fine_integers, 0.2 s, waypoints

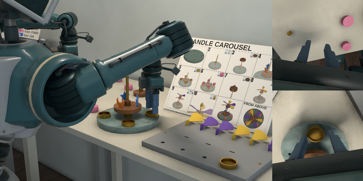R 484 -81 36, -1 0 -100, -42 -91 0, 54. L 379 266 116, 0 0 -100, -42 -91 0, 34. Base. Camera -432 -1010 496, 64 71 -29, 74 -67 -1
48376,-8063,3576,30651,-6742,-89,5386,37880,26583,11558,-30645,6736,37,3429,0,0,0

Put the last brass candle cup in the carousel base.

45924,-16832,5913,31082,-4799,-1032,5386,37839,26526,11563,-30635,6734,35,3429,-62,19,-1
